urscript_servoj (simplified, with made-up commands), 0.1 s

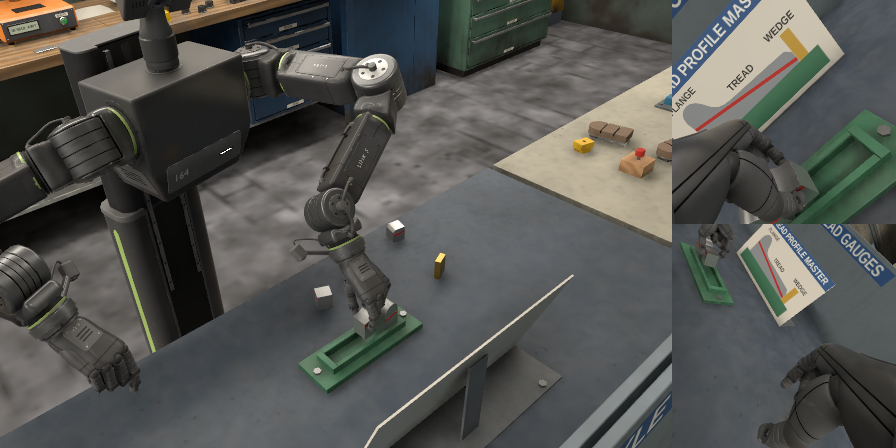R joints 120 110 -114 123 86 -62 -3, 383 -421 151, 0 1 -100, 95 30 0, 27, tips 13 12 105, 12 67 106, 5 37 62, -8 34 55, -18 33 50. L joints 96 11 -115 94 54 -58 87, 545 -49 66, 0 0 -100, -98 22 0, 15, tips 13 -20 104, 13 -57 105, 6 -38 53, -8 -36 47, -18 -35 43. Torso joints 677. Base. Camera 1003 -657 806, -53 63 -57, 79 61 -5
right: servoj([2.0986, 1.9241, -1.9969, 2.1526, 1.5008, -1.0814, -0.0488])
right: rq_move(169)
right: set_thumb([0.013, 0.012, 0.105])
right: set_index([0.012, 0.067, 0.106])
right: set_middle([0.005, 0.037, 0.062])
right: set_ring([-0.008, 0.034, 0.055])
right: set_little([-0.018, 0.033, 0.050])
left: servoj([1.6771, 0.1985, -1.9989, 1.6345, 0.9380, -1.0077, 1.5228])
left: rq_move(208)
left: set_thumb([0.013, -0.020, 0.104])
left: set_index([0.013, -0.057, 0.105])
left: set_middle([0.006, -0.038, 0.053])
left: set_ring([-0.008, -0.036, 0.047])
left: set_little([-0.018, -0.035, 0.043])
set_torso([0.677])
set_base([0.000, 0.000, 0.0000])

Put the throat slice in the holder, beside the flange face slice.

right: rq_move(168)
right: set_middle([0.005, 0.036, 0.061])
left: servoj([1.6754, 0.2055, -2.0009, 1.6352, 0.9346, -1.0029, 1.5203])
left: rq_move(255)
left: set_thumb([0.015, -0.037, 0.100])
left: set_index([0.015, -0.040, 0.101])
set_base([0.000, 0.000, -0.0001])
